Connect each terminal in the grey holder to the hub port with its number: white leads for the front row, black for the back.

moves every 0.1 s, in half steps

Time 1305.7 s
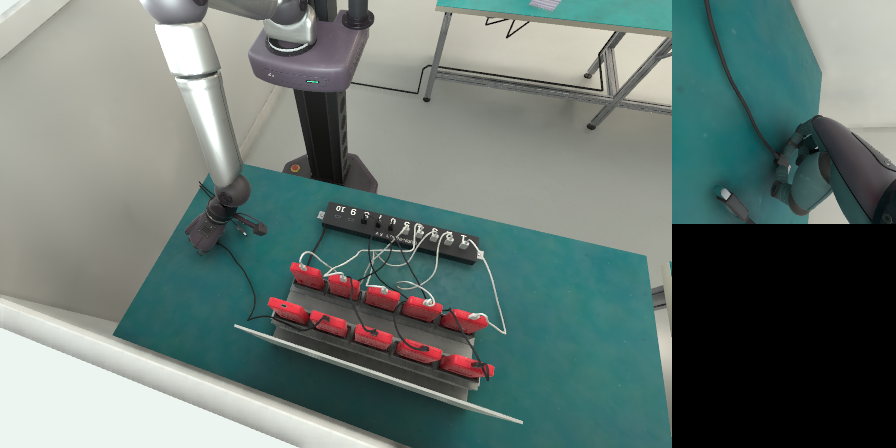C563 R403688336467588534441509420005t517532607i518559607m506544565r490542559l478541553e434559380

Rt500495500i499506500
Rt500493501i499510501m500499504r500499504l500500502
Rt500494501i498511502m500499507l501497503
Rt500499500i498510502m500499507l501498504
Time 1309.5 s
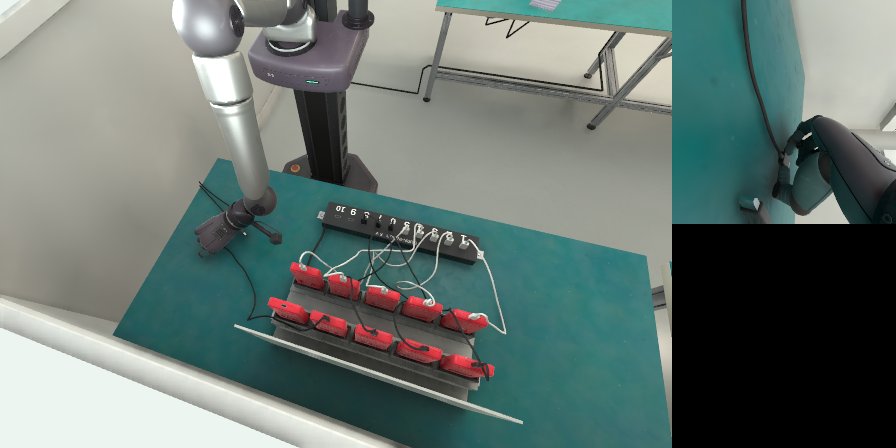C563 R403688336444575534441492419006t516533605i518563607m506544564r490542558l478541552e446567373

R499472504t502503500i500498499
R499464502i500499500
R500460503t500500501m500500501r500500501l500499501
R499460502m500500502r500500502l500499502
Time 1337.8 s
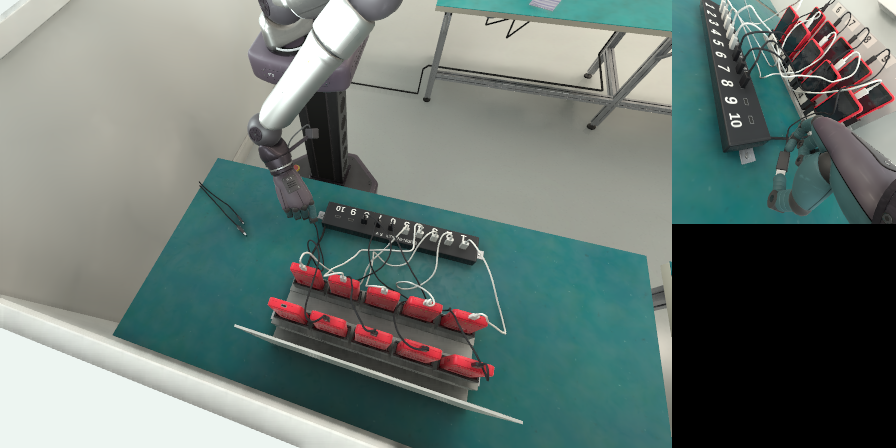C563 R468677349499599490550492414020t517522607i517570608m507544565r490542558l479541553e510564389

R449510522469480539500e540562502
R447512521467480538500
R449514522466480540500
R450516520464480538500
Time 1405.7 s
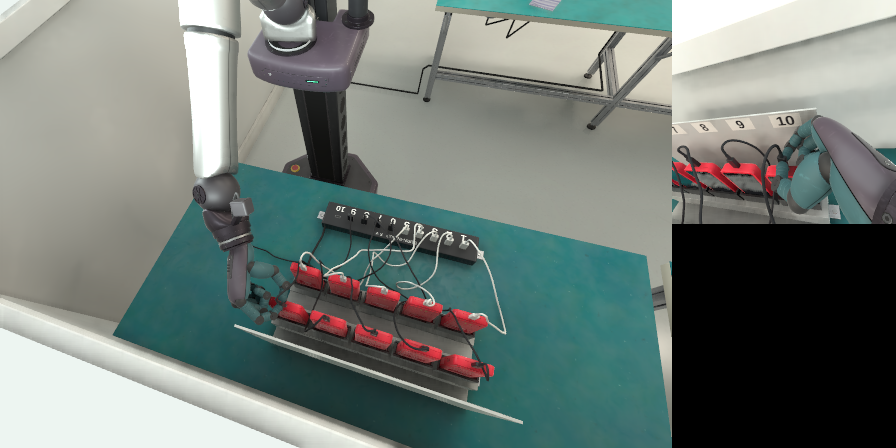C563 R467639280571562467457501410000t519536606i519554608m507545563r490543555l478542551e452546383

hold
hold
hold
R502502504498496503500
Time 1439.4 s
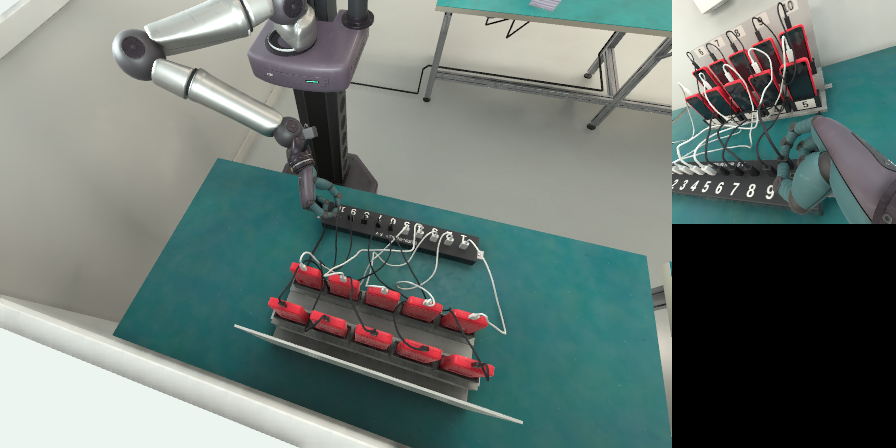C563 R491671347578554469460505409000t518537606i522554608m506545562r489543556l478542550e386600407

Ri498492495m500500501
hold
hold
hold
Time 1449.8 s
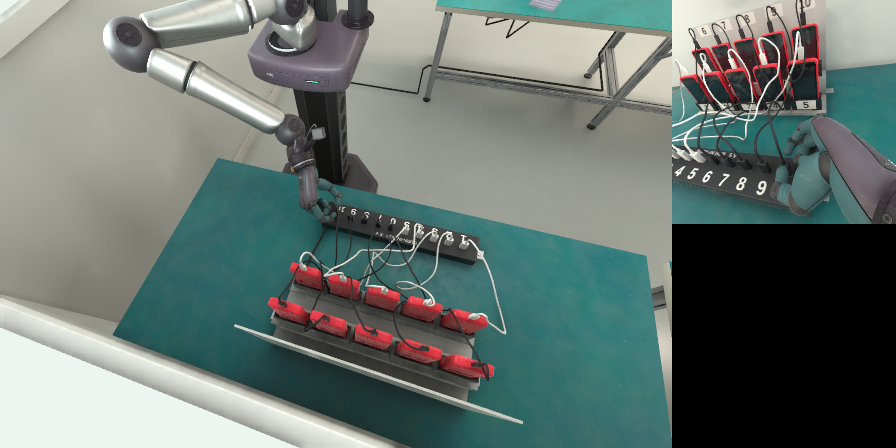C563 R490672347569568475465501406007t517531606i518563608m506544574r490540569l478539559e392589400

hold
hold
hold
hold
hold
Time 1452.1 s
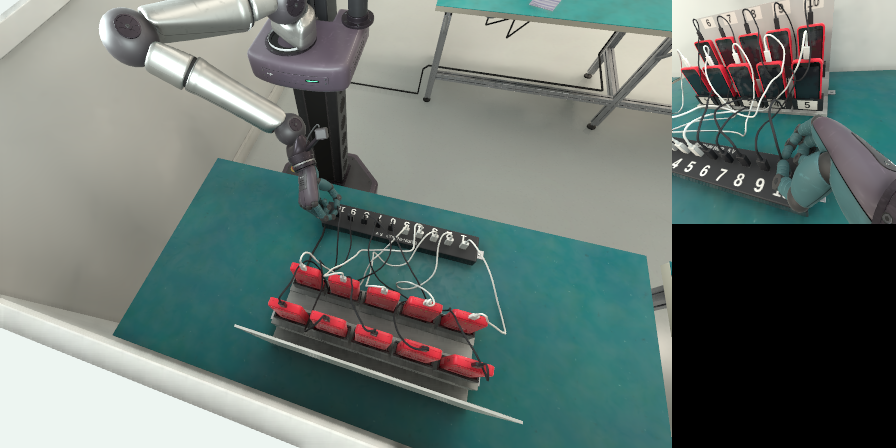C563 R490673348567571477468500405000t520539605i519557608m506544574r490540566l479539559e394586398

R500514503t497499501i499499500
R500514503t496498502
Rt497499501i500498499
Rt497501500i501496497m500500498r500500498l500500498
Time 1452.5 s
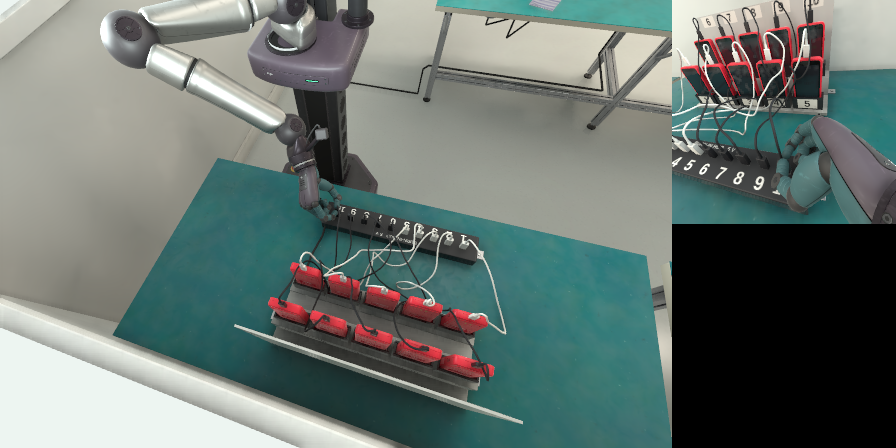C563 R490674348567571477468500405000t521539604i518557608m506544574r490540566l479539559e394587398

Rt497503499i501494496m500500497r500500497
R500510500t498504499i502493496m500500497l501500497
Rt498505499i502492496m500500497r500500497
Rm500500497r500500497l501501497
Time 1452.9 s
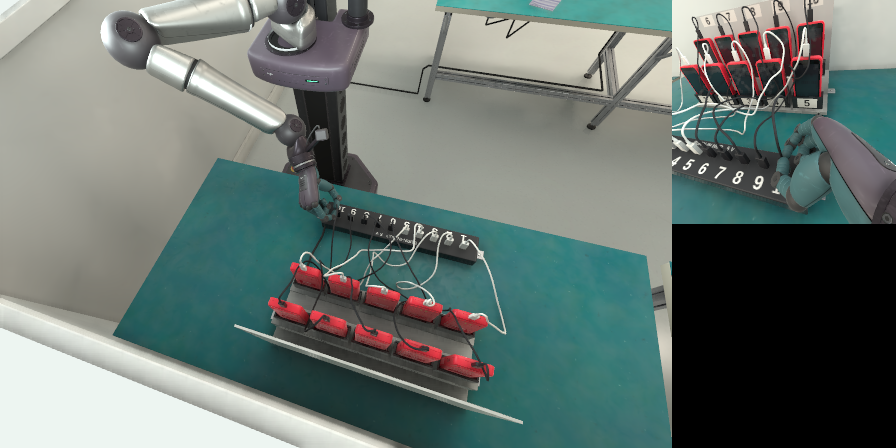C563 R490675348567571477468500405000t522541603i520556607m506544570r490540563l479539556e394587398

Rm500500497
Rm500500497r500500497l500500498
Rt497503500m500500497l500500498
Ri500494497m500500497r499501497l500500498
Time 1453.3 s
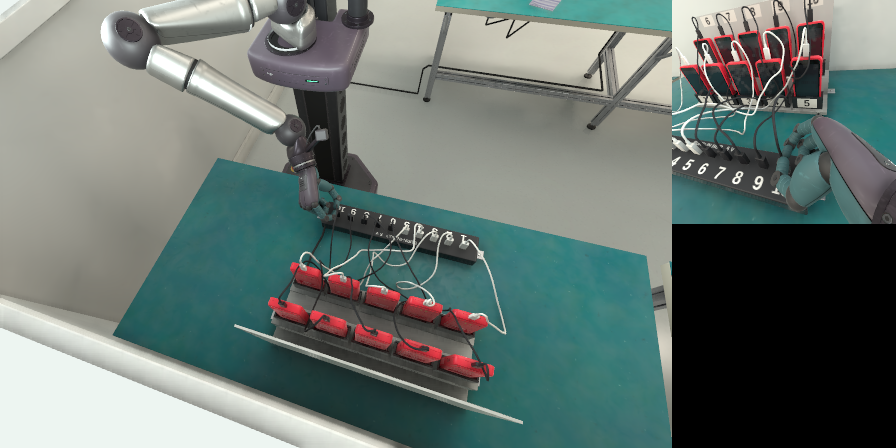C563 R490675348567571477468500405000t522541603i520556607m506544566r491540559l479540553e394587398

R502508501m500500497l500501498
R504510501t497502500
Rm500501498r500501499l500501499
R507510500i501495497l500501499
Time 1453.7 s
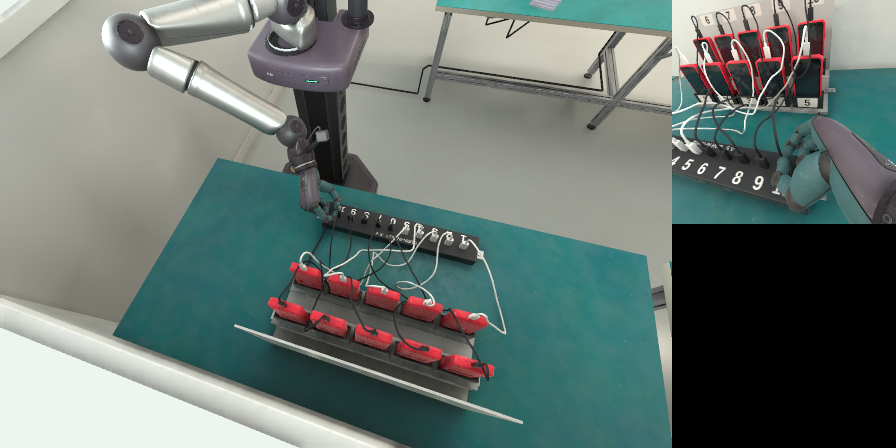C563 R490675348567571477468500405000t521541603i519556607m506545563r490541557l478541551e394588398

R503510502t497501501i501495498r500501499
Rr500501499
Ri500496498r500501499
R503510502
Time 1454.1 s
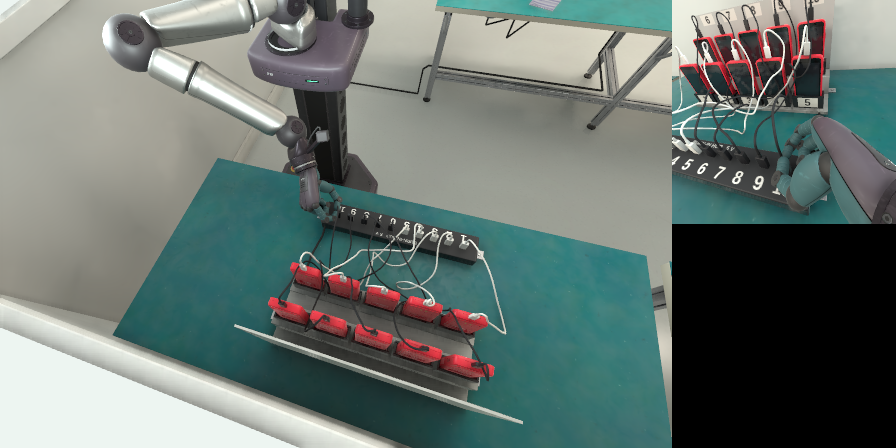C563 R490675348567571477468500405000t521541603i519556607m506545563r490543556l478541551e394588397

R503510502
Rt497500501
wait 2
Rt497501501i501495498
Ri501494498
Rt497502501
Ri501494497
hold
Rt497501501i501495497
R503508502
R502500501
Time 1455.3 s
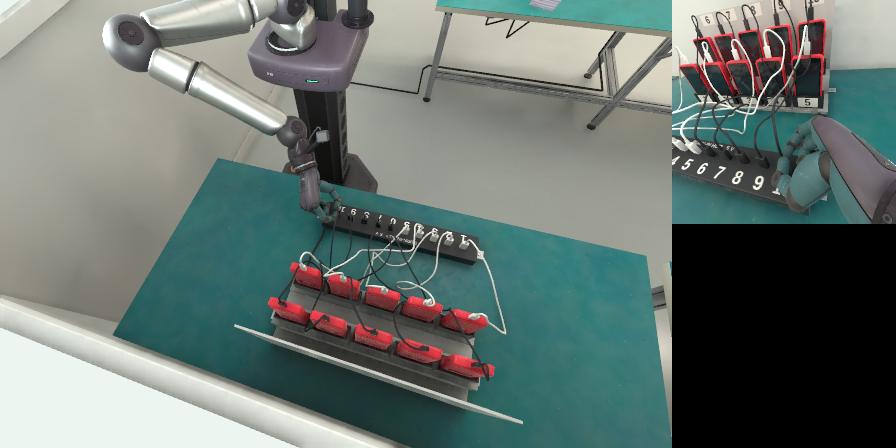C563 R490676347567571477468500405000t521542603i519556607m506545563r490543556l478541551e394588397

R502492501i501495498
R499486502t497499502i501497499m500499503r500499502l500499501
R496480502t497493503i500503500m500499506r500498506l501498505e494486511
R484478508t498490503i499508500m500498508l501497506
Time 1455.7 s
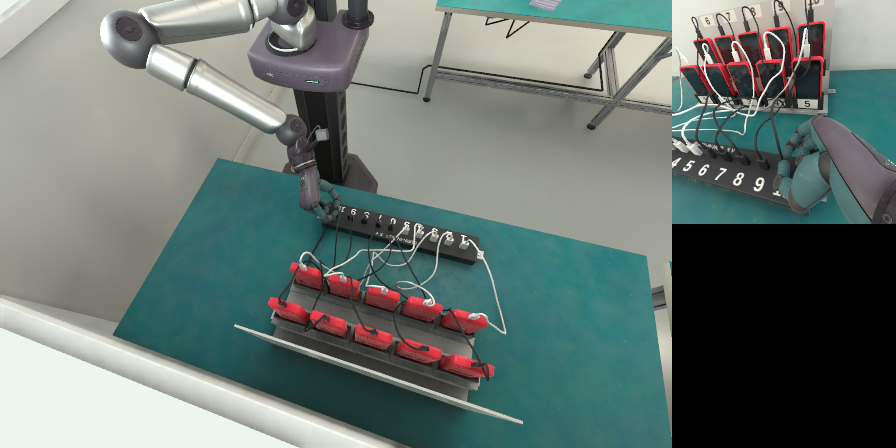C563 R490674347567571477468500405000t518537605i519557607m506544567r490541560l479540554e394587398

R472476514t499489503i498509500m500499508l501499506
R458474524t500494501m500500506r500500502l500500504
R447468531r500500502
R443464537t500500499r500500502
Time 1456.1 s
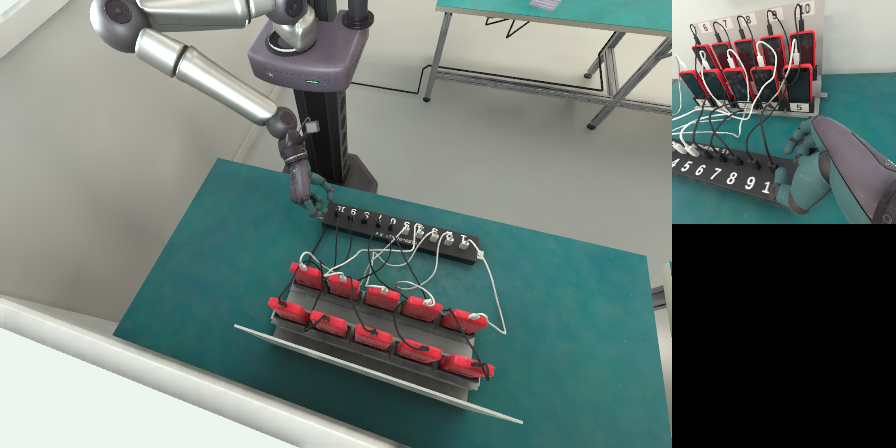C563 R484670351567571477467500405010t518529607i517565608m506543574r490541563l479539559e390582404

R448462541r500500502l500500501
R462472532i500499500r500500502
R477482521
hold
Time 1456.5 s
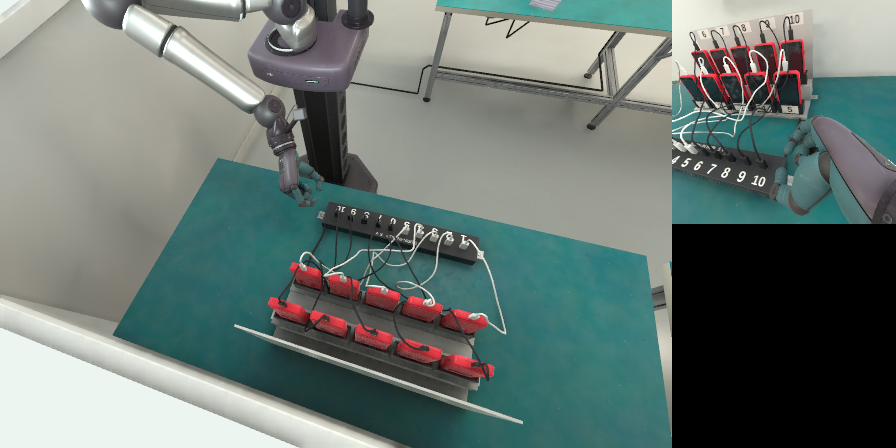C563 R478666355567571477468500405009t517529606i518565608m506543574r490541565l478539560e386576414

Rr500500501
hold
hold
R506484505505508514500
R512472507510514527500t500503499i500497499m500500499r500500499l501500499
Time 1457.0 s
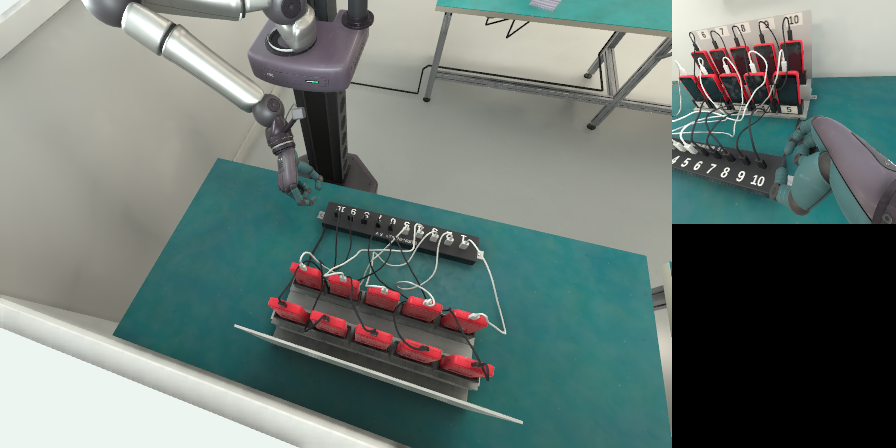C563 R478665355566572477467500406009t517529606i518564608m506543574r490541566l478539560e386575414

R522460507516518539500t500501500i500499500m500501500r500499500l501500500
R531458505518520546500t500504499i500497499m500500499r500500499l500500499e659346416
R536458502520518550500t500499500i500500501m500500501r500500501l500500501e677350432
R543460499522516551500t500502499i500497499m500500499r500500499l500500499
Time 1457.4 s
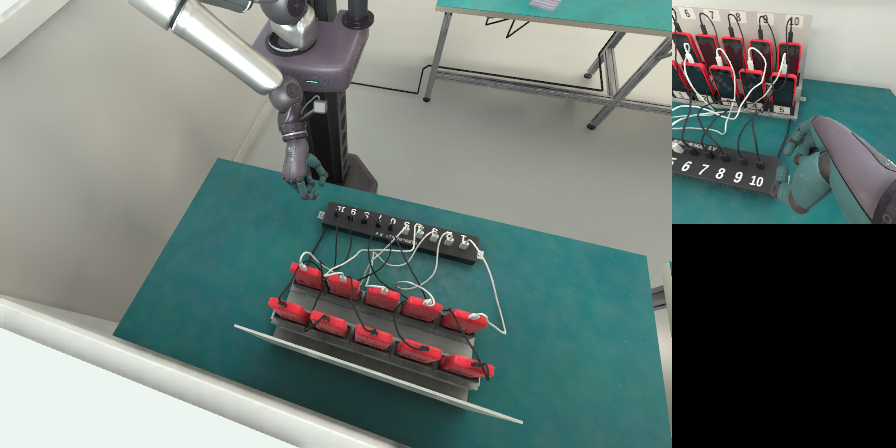C563 R481660356547585479458501409005t517532606i518562607m507543574r490540566l479539559e406553401

R546464494522512551500t500499501i500500501m500500501r500500501l500500501
R553468489523508549500
R555474486523502549500
R557480483526498549500
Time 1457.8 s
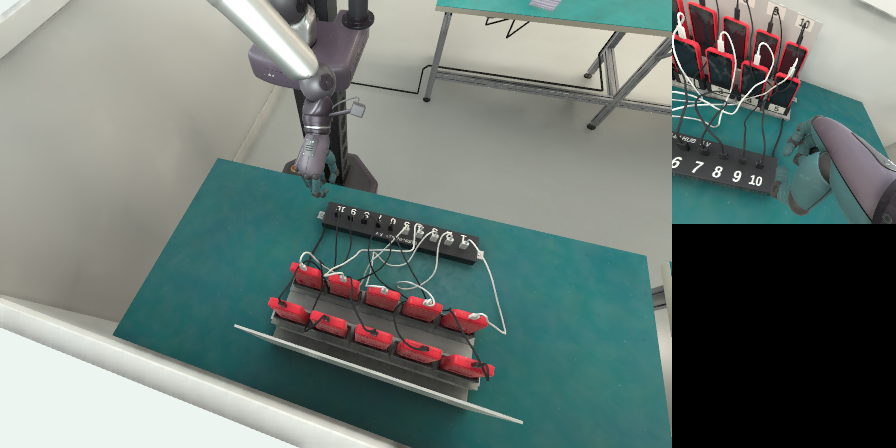C563 R487656354522597487453499412006t517532606i518562608m507543574r490540566l479539560e432538397

R559486481526492549500e604494467
R557494480524488548500
R556502481524484548500
R551510481523480547500
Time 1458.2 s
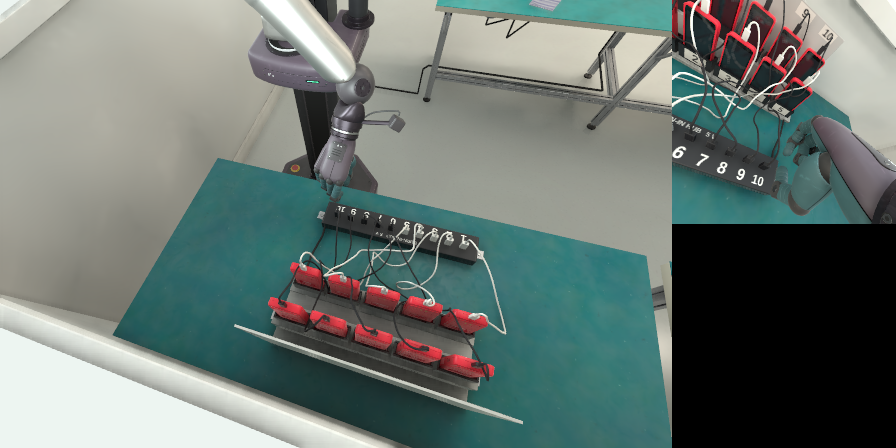C563 R494655351498600500458499409006t517531607i518562608m507543574r490540566l479539560e447538391

R549516481520478547500
R543526479517478545500
R540548472511482533500
R538568468
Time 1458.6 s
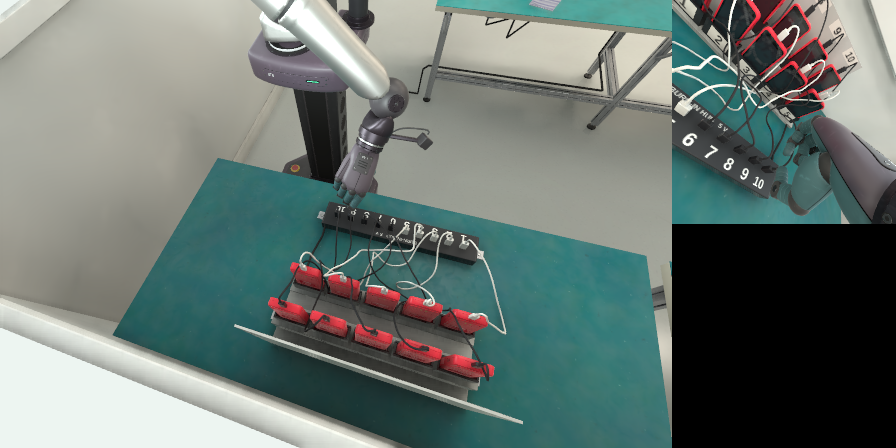C563 R501658348474596509468500405006t517531607i518562608m507543574r490540566l479539560e459545384

R527574470
R517568477500498503500
R506546489
R501524496
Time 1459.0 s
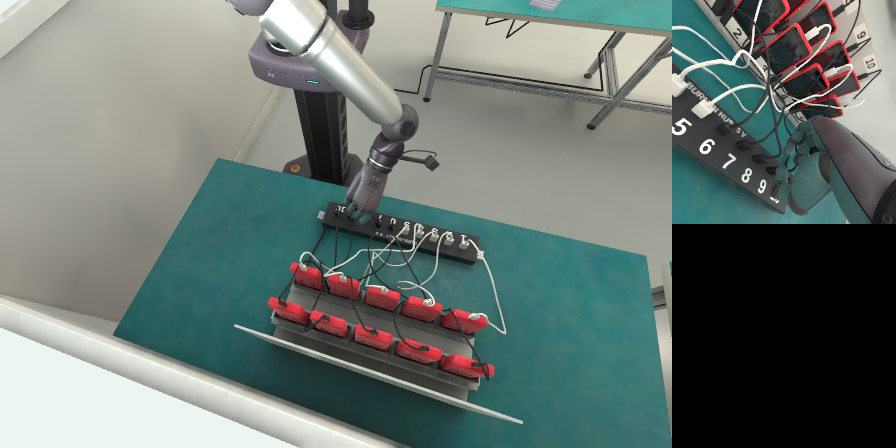C563 R504669344470595510470500404006t517531607i518562608m507543574r490540566l479539560e465554377

hold
hold
R499500502
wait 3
R498498503
hold
hold
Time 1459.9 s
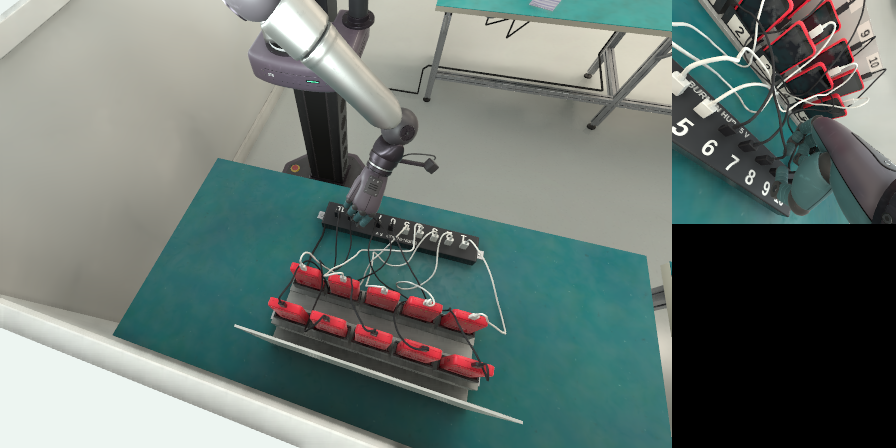C563 R504670343471595509470500404006t517531607i518562608m507543574r490540566l479539560e465555377

R498502503
R498504503t500505500i501494500
R498508503
R499508502
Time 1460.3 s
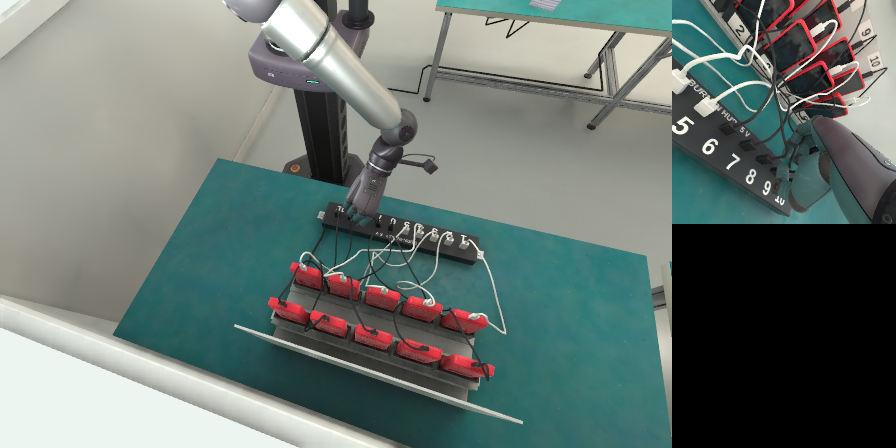C563 R504671343471595509470500404000t517535607i519557608m507543574r490540566l479539560e465556377

Rt500502500
hold
R499504502t500501500
R499506502t500500498i500497498m500500499r500500499l500500499
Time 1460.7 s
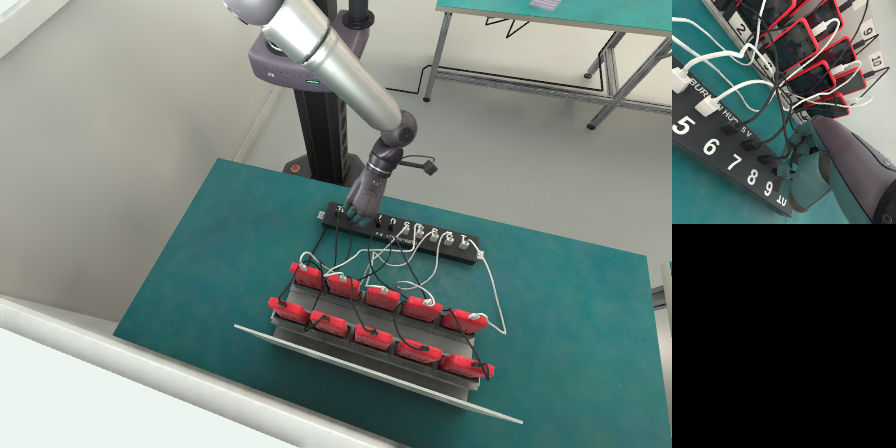C563 R504672343471595509470500404000t517537607i519556608m507543574r490540566l479539560e466556376

R498508503t500501500i500500499m499500500
R498510503
R498510503i500501501
R499510504l501500500
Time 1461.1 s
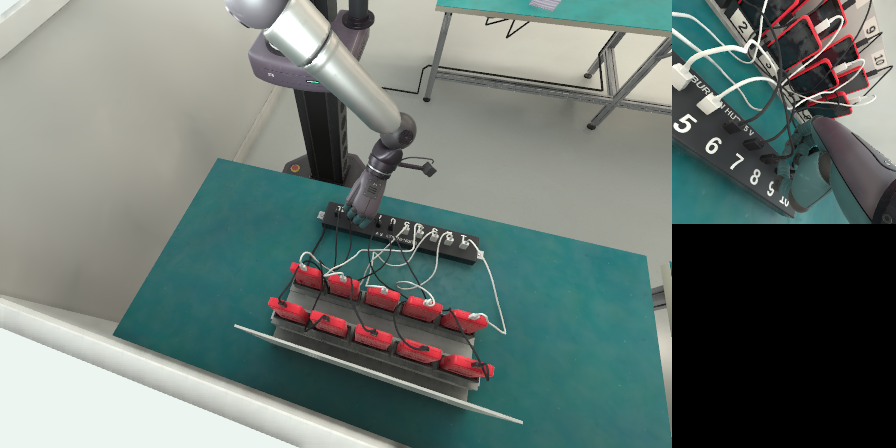C563 R504674343471595509470500404000t518538607i519556608m506543574r490540566l478539559e466557376

R500508503r500500501
R500508503
R498508503
R498510503i499501501
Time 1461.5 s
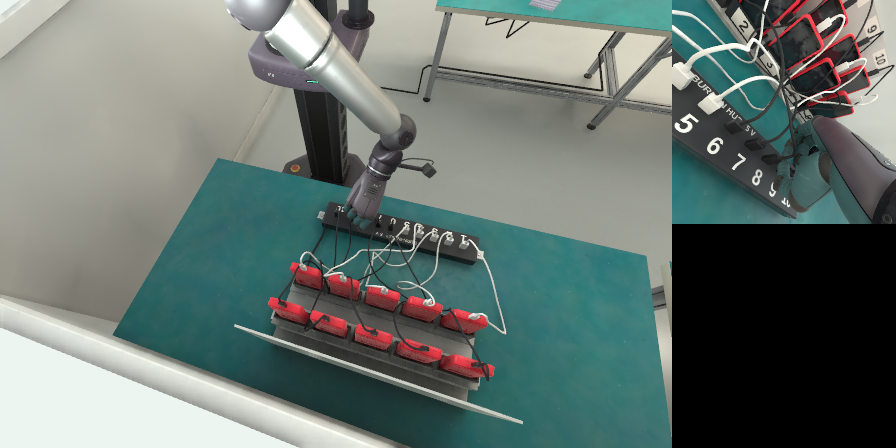C563 R504674343471595509470500404000t518538607i519555606m506543574r490540566l479539559e466558375

hold
hold
Ri499502503
Ri499503504
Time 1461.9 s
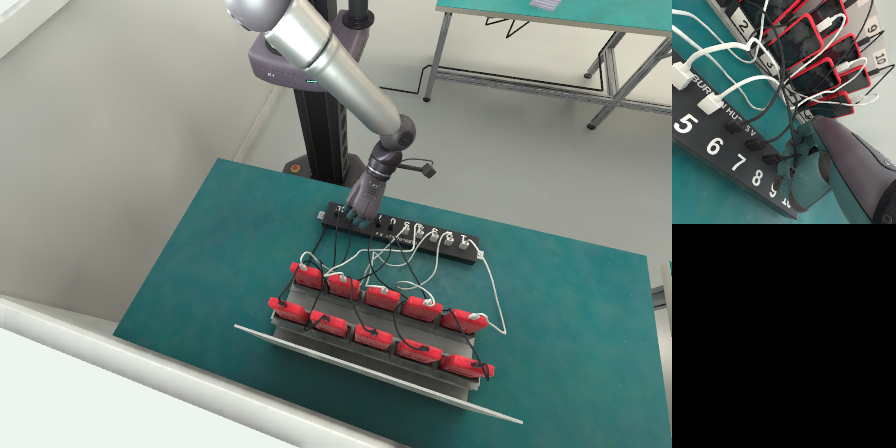C563 R504675343471595509470500405000t518538607i519555606m506543574r490540566l479539559e466558375

hold
Ri499503505
Ri498504505
hold
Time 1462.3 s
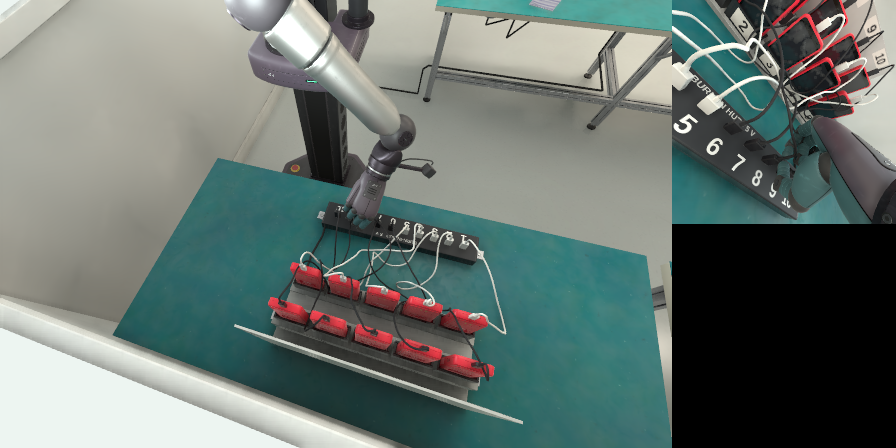C563 R504674343471595509470500405000t518538607i519555607m506543574r490540566l479539559e466558375

Ri498504505
Ri498504505
R499502504i498505505
R499496504t500496500i498509505
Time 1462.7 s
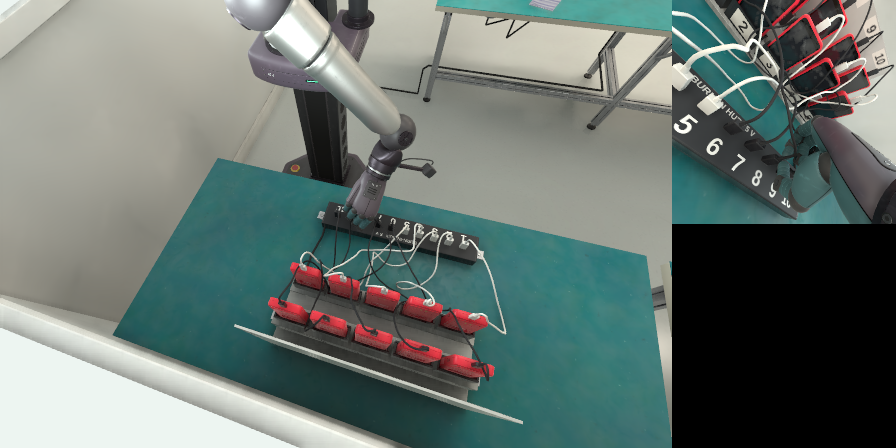C563 R504674343471595509470500405000t518538607i519556608m506543574r490540566l479539559e466558375

R498490503
R496484502t500495500i497512504
R495472504t500496500i499505499
R496456505t500496500i500501497
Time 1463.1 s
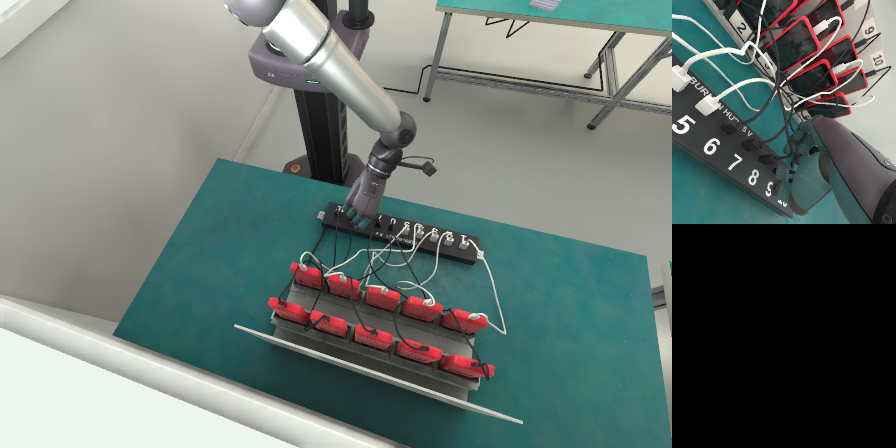C563 R504672343471595509470500404007t517532606i517566611m506543574r490540566l479539559e466557376

R503426502t499491500i500503496e482456524
R514396498e480442535
R528386493498500493500t500495500
R537392490495500484500
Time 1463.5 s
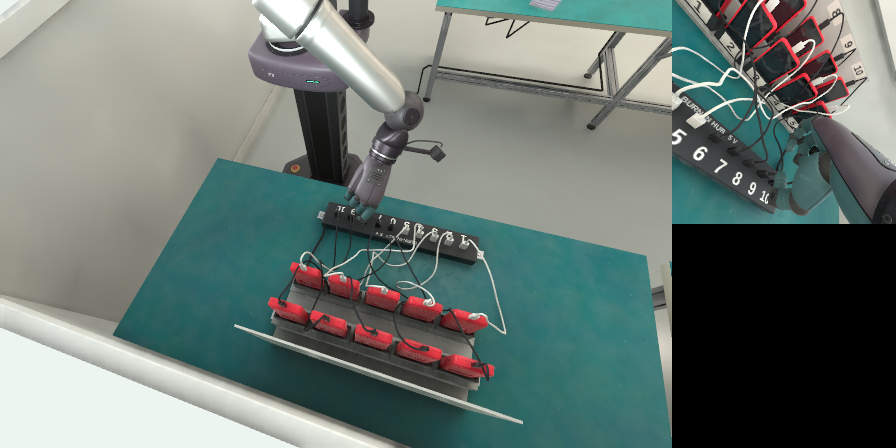C563 R506658343472596509470500404017t517524606i517569608m506543574r490540566l479539559e463549381

R543414489491500471500
R543434489488500462500m501500500
R542450491486500455500
R543460489486500452500
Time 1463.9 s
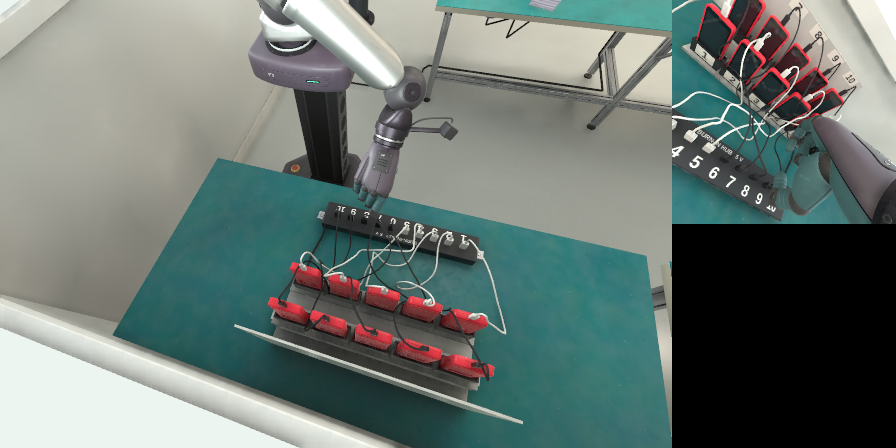C563 R513648340491600503470500405017t517524606i517570607m506543574r490540566l479539559e458542386

R543470489484500451500
R544476488484500451500
R541482488485500449500
R540486490485498449500
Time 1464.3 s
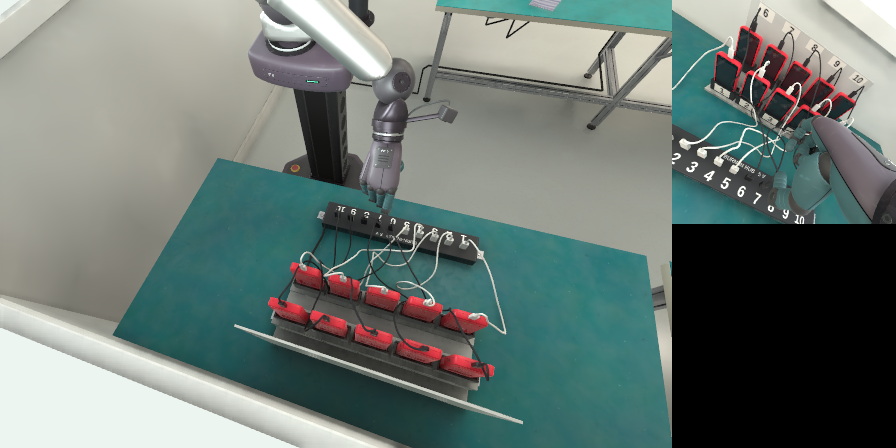C563 R521644338516599495470500405017t517524606i517570607m507543574r490540566l479539559e452540388

R533492492485498449500e456514495
R525496496486500452500
R516496499490500463500
hold
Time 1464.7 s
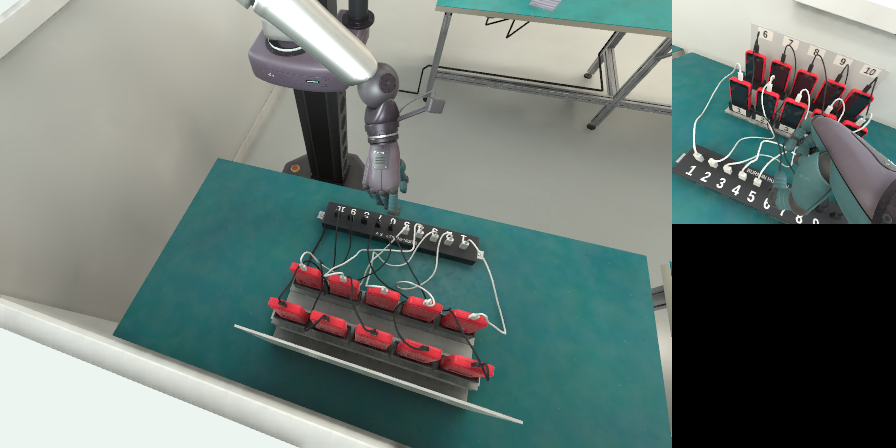C563 R526644336538592488470500405017t517524606i517570607m507543574r490540566l479539559e446542388

hold
hold
hold
hold
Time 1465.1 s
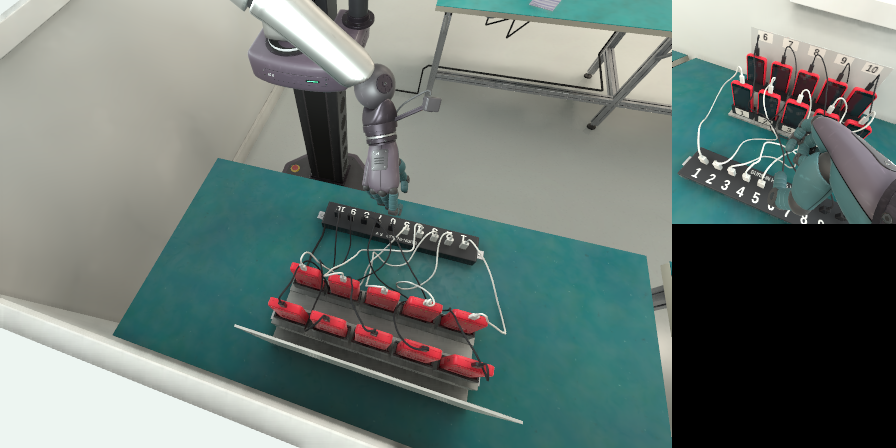C563 R526643336541591488471500404017t517524606i517570607m507543574r490540566l479539559e445542388

hold
hold
hold
hold
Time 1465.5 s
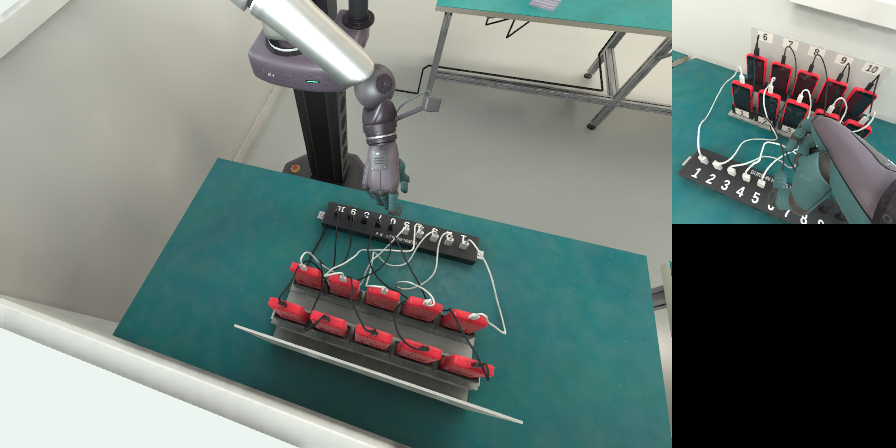C563 R526643336541591488471500404017t517524606i517570607m507543574r490540566l479539559e445542388

hold
hold
hold
hold
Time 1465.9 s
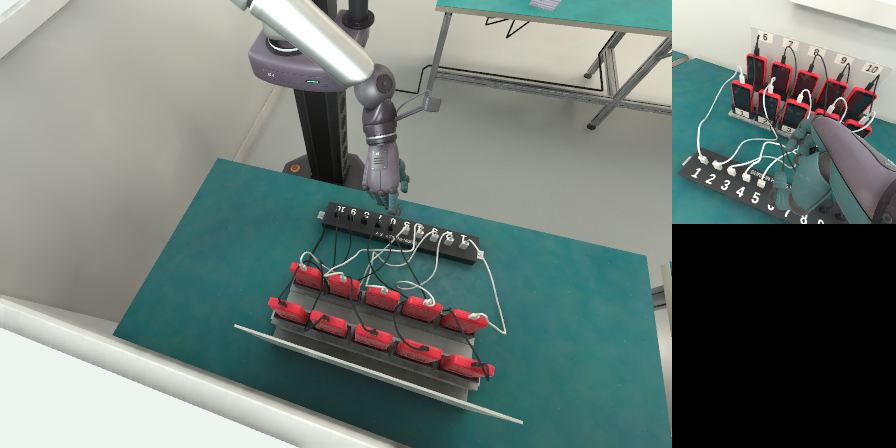C563 R526643336541591488471500404017t517524606i517570607m507543574r490540566l479539559e445542388

done
